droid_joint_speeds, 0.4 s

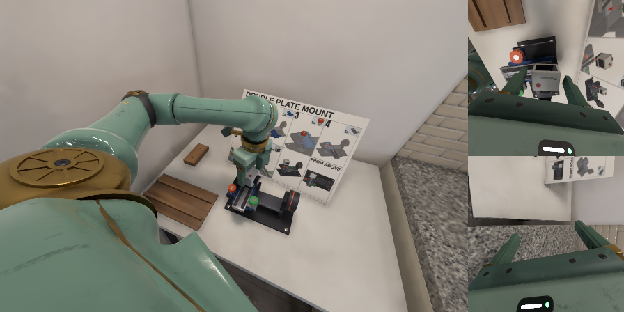R joints 49 71 -38 122 -106 65 -111, 470 -230 228, 42 61 -67, 53 43 73, 110. L joints 73 62 -71 123 118 -116 9, 392 272 128, 0 0 -100, 100 2 0, 71. Torso joints 351. Base. Head 46 44. Camera 118 59 541, 50 52 -70, 72 -69 0

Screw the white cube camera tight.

[0.00, 0.00, 0.00, 0.00, 0.00, 0.00, 0.00, 0.00, 0.04, 0.00, -0.04, 0.00, 0.00, 0.02, 0.36, 0.66, 0.000, 0.000, 0.000, 0.000, 0.00, 0.00]
